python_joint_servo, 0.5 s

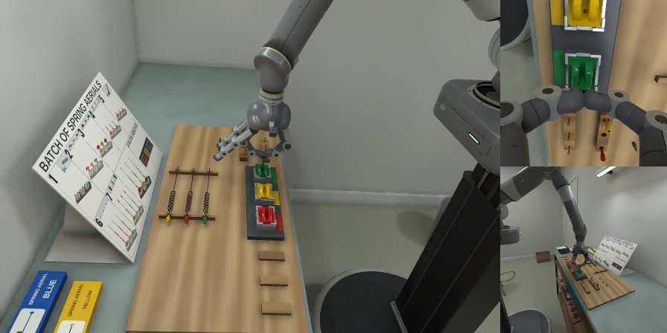R joints 13 47 -9 111 10 27 -37, 527 -171 98, 1 0 -100, 100 -6 1, 0, tips 0 -11 157, 30 125 157, 0 8 160, -30 119 162. Torso joints 917. Base. Camera 686 673 708, -12 -79 -60, -99 9 8
arm.servo_j([0.219, 0.818, -0.156, 1.934, 0.172, 0.470, -0.651])
arm.gripper.move(0.000)
arm.move_thumb(0.000, -0.011, 0.157)
arm.move_index(0.030, 0.125, 0.157)
arm.move_middle(0.000, 0.008, 0.160)
arm.move_ring(-0.030, 0.119, 0.162)
torso.move(0.917)
base.move(0.000, 0.000, 0.000)

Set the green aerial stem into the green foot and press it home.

arm.servo_j([0.224, 0.849, -0.149, 1.919, 0.179, 0.456, -0.649])
arm.move_thumb(0.000, 0.001, 0.150)
arm.move_index(0.030, 0.111, 0.168)
arm.move_middle(0.000, -0.013, 0.146)
arm.move_ring(-0.030, 0.111, 0.168)
torso.move(0.916)
